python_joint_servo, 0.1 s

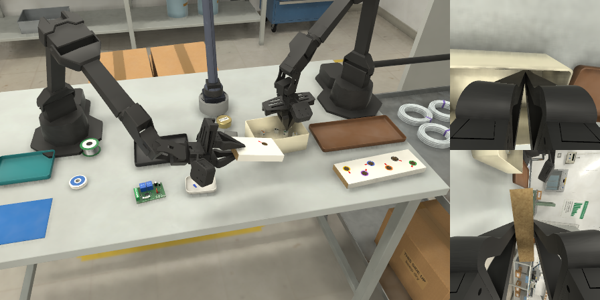R joints 38 28 98 97 55 -39, 385 -4 986, -9 96 -25, -11 24 96, 17. L joints 66 6 124 -2 55 70, 191 194 878, -1 8 -100, -7 99 8, 0. Camera 1032 -176 1562, -74 15 -65, 20 98 0
right.servo_j([0.666, 0.493, 1.706, 1.696, 0.962, -0.681])
right.gripper.move(0.017)
left.servo_j([1.145, 0.098, 2.157, -0.029, 0.964, 1.230])
left.gripper.move(0.000)

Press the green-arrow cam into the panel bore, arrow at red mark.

right.gripper.move(0.007)
left.servo_j([1.150, 0.115, 2.133, -0.029, 0.965, 1.237])
